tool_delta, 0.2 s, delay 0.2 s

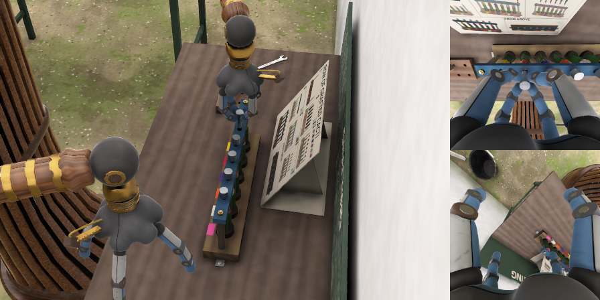R -195 949 644, 0 100 0, 17 0 99, 195, tips 0 -110 179, 109 0 179, 0 109 179, -109 0 179. L 23 1084 1233, 0 100 0, 57 0 -82, 19, tips 0 19 178, 19 0 179, 0 -19 178, -19 0 179. Base. Camera 1328, -1 71 71, 100 2 0

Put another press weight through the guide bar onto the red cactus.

R500500500500500500500 L500500535500500500485t500492496i488500494m500511495r512500494 B500500500
